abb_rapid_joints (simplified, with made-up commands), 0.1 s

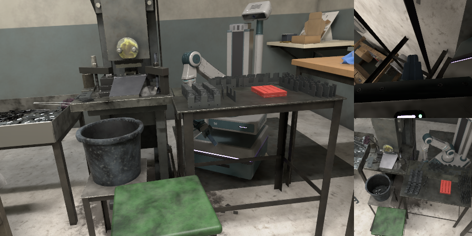R joints 33 45 8 138 -98 -45 -54, 400 29 329, 24 74 -62, -74 -28 -62, 0. Torso joints 20. Base. Camera 1734 578 983, -81 -49 -32, -50 86 -5
MoveAbsJ [33.2,44.7,8.1,137.8,-98.0,-45.4,-53.9], v10, fine, tool0;
g_MoveTo 0.0;
Set_torso [20.3];
Set_base [0.0,0.0,0.0];

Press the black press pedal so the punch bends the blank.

MoveAbsJ [34.1,49.7,10.8,135.5,-100.0,-51.4,-55.6], v200, fine, tool0;
Set_base [0.3,0.0,0.0];
